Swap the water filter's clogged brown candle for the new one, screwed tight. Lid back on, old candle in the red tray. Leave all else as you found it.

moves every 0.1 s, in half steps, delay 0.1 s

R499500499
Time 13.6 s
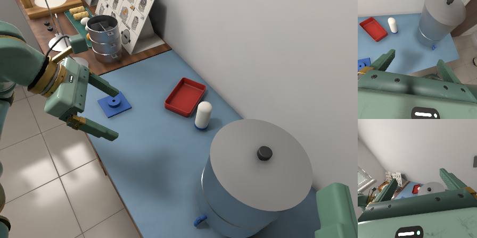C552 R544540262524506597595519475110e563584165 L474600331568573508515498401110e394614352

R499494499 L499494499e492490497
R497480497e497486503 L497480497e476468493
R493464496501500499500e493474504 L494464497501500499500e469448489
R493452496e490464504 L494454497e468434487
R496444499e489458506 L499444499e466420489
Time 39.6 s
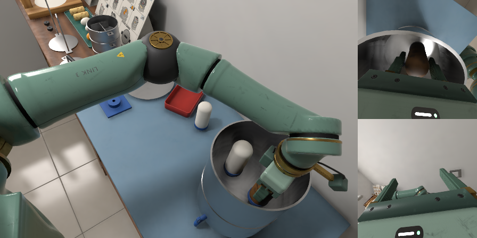C552 R553513252547506588586519453110e542562155 L561631306501600500417501445059e497568338

L497498500499610501500
L500500500500610500500
L500500500500602500500
L500498500500566500500
hold
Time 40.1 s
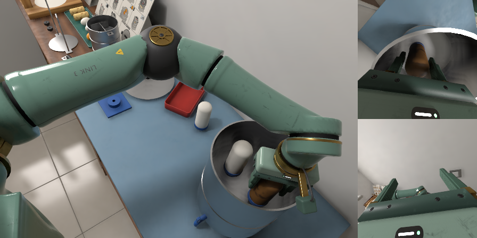C552 R553513252547506588586519453110e542562155 L561631306501600500405500531059e497565337

L497500500499504501500
L497500500499500501460
L500498500500498500460
L497498500500498500460
L497498500500500500490
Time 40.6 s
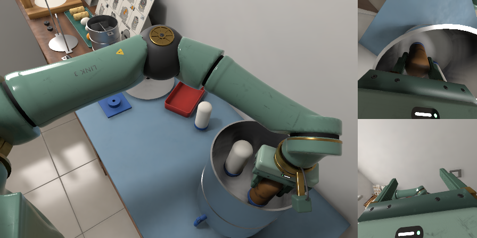C552 R554513252547506588586519453110e542562155 L561631306500600500405500533048e497565337

L497498500500492500490
L497498500500454500490
L497498500501412499500
L497498500501392499500
L497498500501388499500
L497498500503388500500
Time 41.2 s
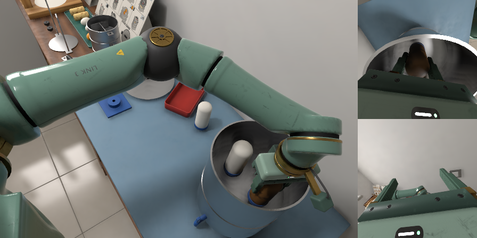C552 R554513252547506588586519453110e542562155 L561631306500600499405500468048e497567338

L497498500503390500500e499516501
L497498500503390500500
L497498500503388500500
L497498500503388500500
L497498500501388501500
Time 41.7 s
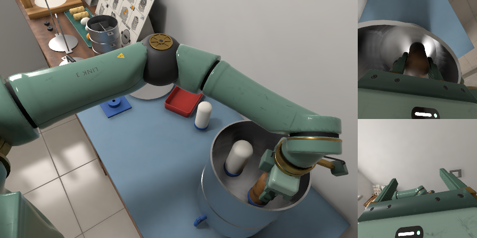C552 R554514252547506588586519453110e542562155 L561631306501600499480500402048e496571338

L497498500501390501500
L497498500501390501500
L497498500501390501500
L497498500501388501500
L497498500501388501500
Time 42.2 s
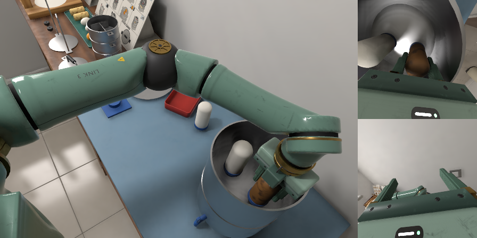C552 R553513252547506588586519453110e542562155 L561631306501600499574499433048e496575339

L496498499501390501500
L497498497501392501500e501522496
L499498499501390501500
L499498499501390501500
L499498499500390500500
